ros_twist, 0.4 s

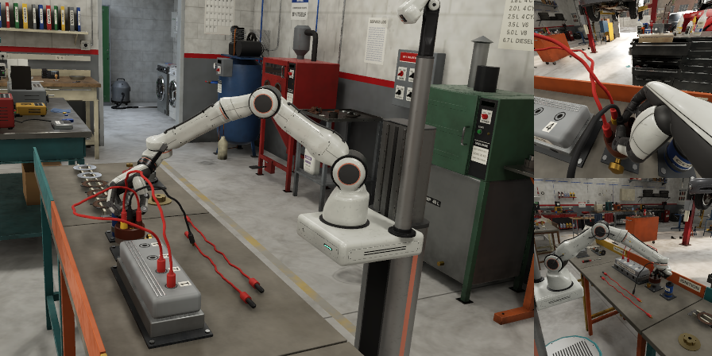R 739 -218 1002, 3 60 -80, 100 -3 1, 1, tips 27 50 155, 26 80 158, 10 64 89, -15 61 80, -31 59 72. Base. Camera 1099 1469 1622, -43 -86 -26, -90 43 6

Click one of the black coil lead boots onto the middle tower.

twist: {linear: {x: -0.002, y: -0.012, z: 0.041}, angular: {x: 0.00, y: 0.00, z: 0.00}}
gripper: {position: 0.007}
thumb: {thumb_x: 0.000, thumb_y: -0.022, thumb_z: 0.003}
index: {index_x: -0.003, index_y: 0.024, index_z: 0.004}
middle: {middle_x: 0.000, middle_y: -0.001, middle_z: 0.004}
ring: {ring_x: -0.002, ring_y: -0.003, ring_z: 0.004}
little: {little_x: 0.000, little_y: 0.000, little_z: 0.000}
cmd_vel: {linear: {x: 0.000, y: 0.000}, angular: {z: 0.000}}
